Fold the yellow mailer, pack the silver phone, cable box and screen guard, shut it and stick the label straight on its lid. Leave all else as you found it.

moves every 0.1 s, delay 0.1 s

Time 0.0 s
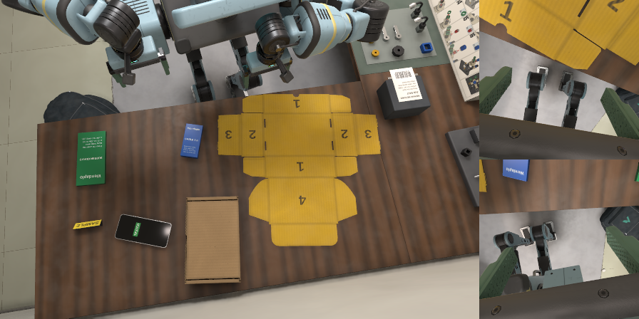C575 R441697364500600500405499469110e376661402 L524721375500600500405500469110e592688403

hold
R500499500 L500499500
R500495501e499497498 L500495500e499499499
R500491501e497494497 L500490501e498498498
R499487501e497489497 L499487501e498494499
R499484500e498484498 L499484501e498489500
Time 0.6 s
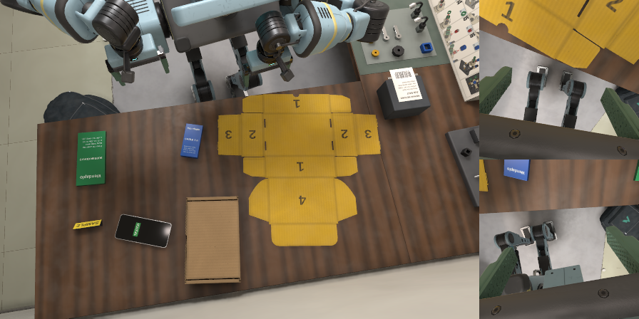C575 R441695365500600499405499470110e376660401 L524718375500600500405500469110e591688402

R500480500e499480500 L500480500e497485502
R500477501499500500500e500479500 L500477500499500500500e497484502
R500474501e501478501 L500474500e496482502
R500476500e501478501 L500476500e496482503
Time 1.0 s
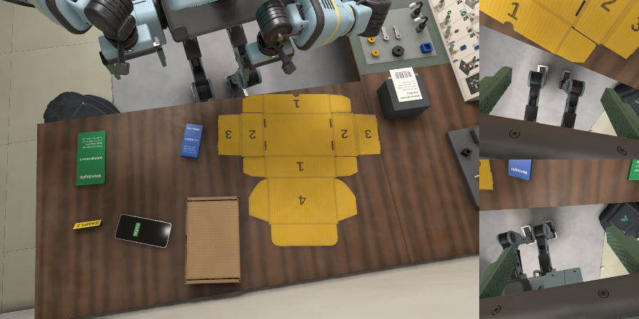C575 R440686365500600499405499469110e375652401 L524710375500600500405500469110e590682403

R500480500e500479501 L500480500e497483503
R500482500e500479501 L500481500e498483503
R500481500e500479501 L500480500e497482503
R500480500e501479501 L500480500e497482503
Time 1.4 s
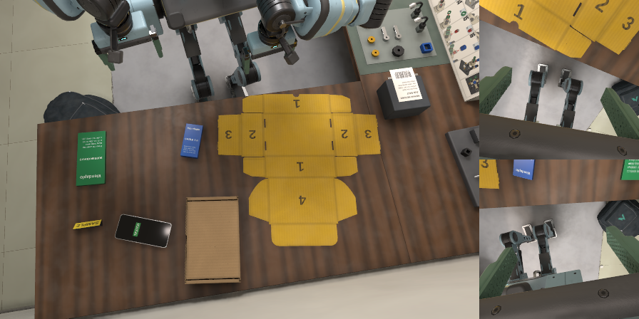C575 R440677365500600499405499469110e376643402 L524700376500600499405500469110e589674404

R500480499e501479502 L500481500e498483502
R500480499e501479501 L500480500e497483502
R500480500e500480501 L500480500e497482502
R500480500e501480501 L500480500e497482502
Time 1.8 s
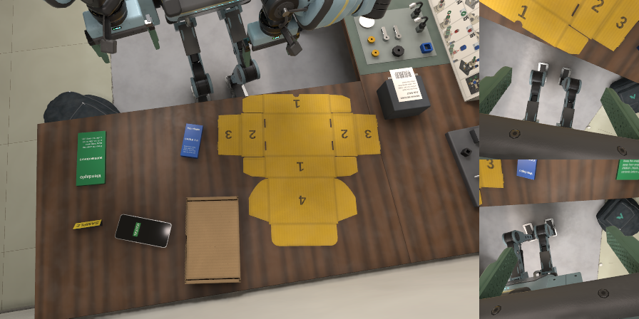C575 R440668365500600499405499469110e376633402 L524691376500600499405500469110e588666405

R500480500e501480502 L500480500e498482502
R500481500e501480501 L500481499e498482502
R500480499e501480501 L500479499e498482502
R500479499e501480501 L500480500e498482502
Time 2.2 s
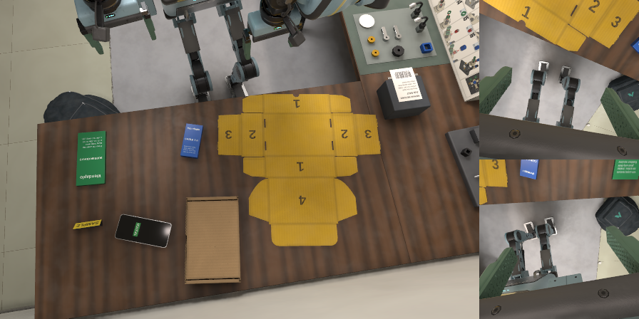C575 R440659365499600499405499469110e376625403 L524682375500600500405500469110e587658406

R500479500e501480501 L500479500e498482502
R500480500e501480502 L500480500e498482501
R500481500e501480502 L500481500e498483501
R500480500e501480501 L500480500e498482501
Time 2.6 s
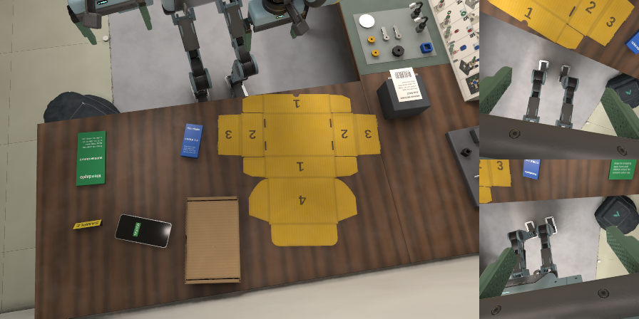C575 R440650365500600499405499469110e377616404 L524673375500600499405500469110e586650407

R500479500e501480501 L500478500e498481502
R500479500e501480501 L500479500e498481502
R500479500e501480502 L500480500e498482502
R500480500e501480502 L500480500e498482502
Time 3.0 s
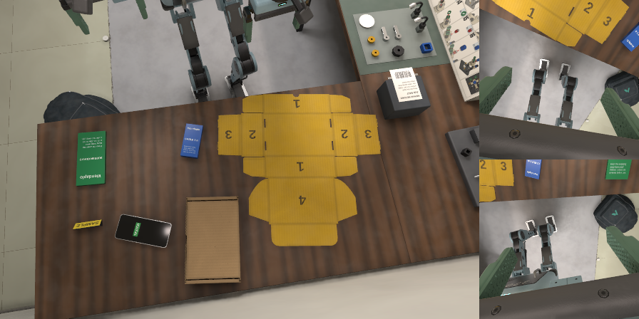C575 R440641365500600499405499469110e377607404 L524664375500600500405500469110e585642408

R500480500e501480502 L500480500e497482502
R500481500e500480502 L500481500e497483502
R500481500e500479502 L500480500e497482502
R500479500e500478502 L500479500e497481503
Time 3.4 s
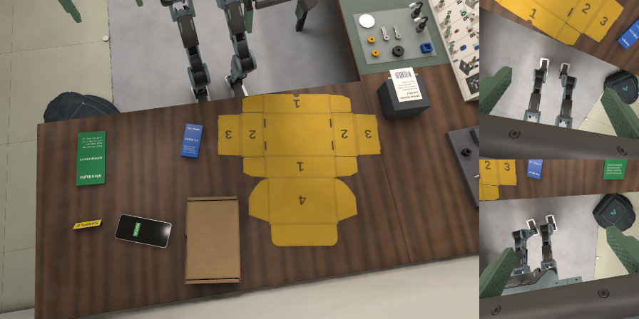C575 R440632365500600499405499469110e378598405 L524655375500600500405500469110e584635408

R500479500e501477502 L500480500e497481503
R501482500e500478502 L500483499e498482504
R501487499e500479502 L500487499e499483505
R500492499e500484501 L500491499e499488504
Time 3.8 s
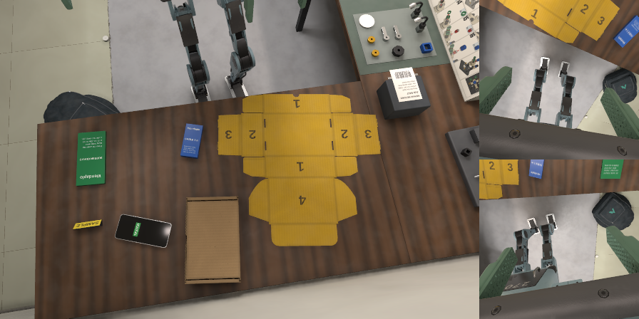C575 R441623365500600499405499469110e378589406 L524647375500600500405500469110e583627410

R500496499501500500500e500492499 L501495499e499494502
R500499499 L501499500501500500500
L500500500
hold
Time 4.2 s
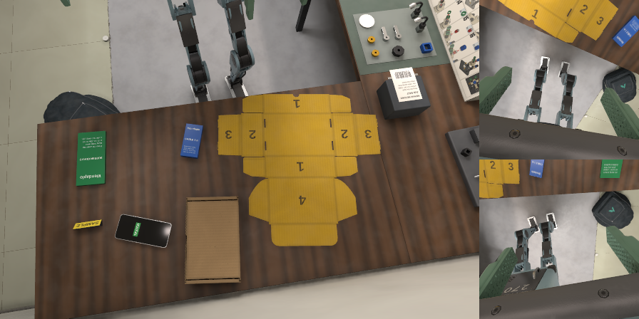C575 R441622364500600500405499469110e378584405 L524645375500600500405500469110e583623411

hold
hold
R500499500
B503504496
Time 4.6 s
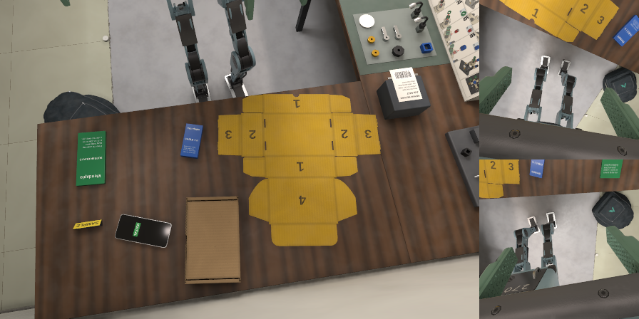C575 R441621364500600500405500469110e378584406 L524645375500600501405500469110e583624411

B508511489
B513518482
B517523476
B521528471
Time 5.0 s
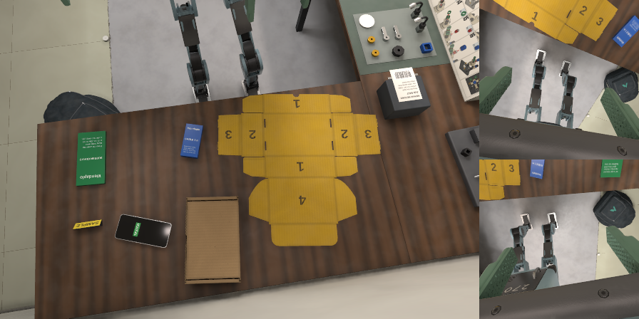C575 R442621364500600499404500472110e381584407 L525645372501600500404501471110e585624406

B524531467
B525533465
B525533465
B524531467
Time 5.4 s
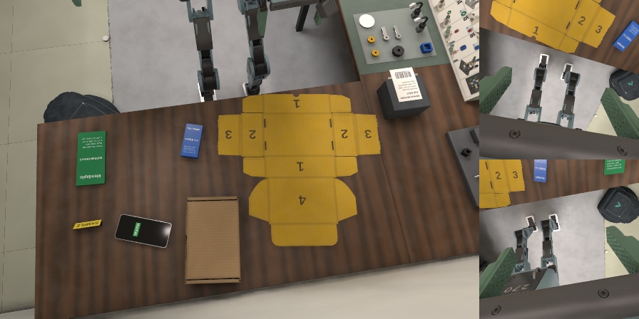C575 R447621362500600499402500482110e390584411 L532645362500600500402501481110e594623390

B522529470
B519525474
B515519480
B510513486
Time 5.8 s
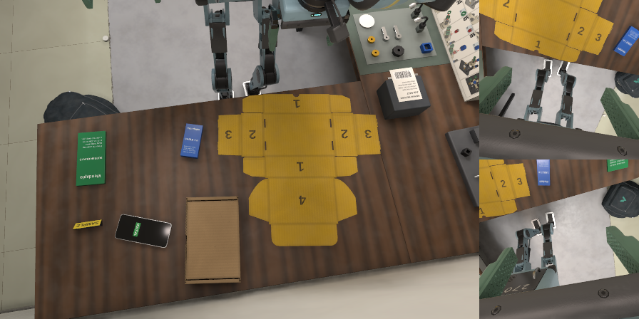C575 R453621359500600500400499491110e400584413 L536645352500600501401500490110e601623374

B504506493
hold
hold
hold
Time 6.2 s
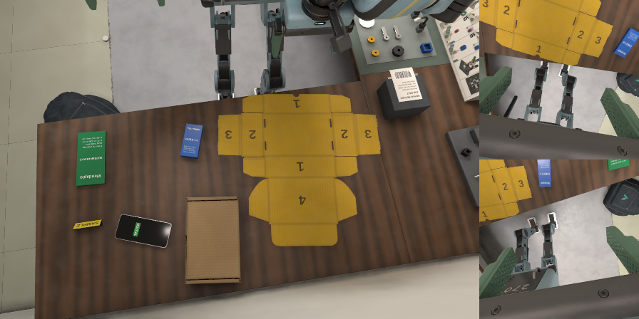C575 R454621359499600500400499493110e403584414 L537645349500600501400500493110e602624369

hold
hold
hold
hold
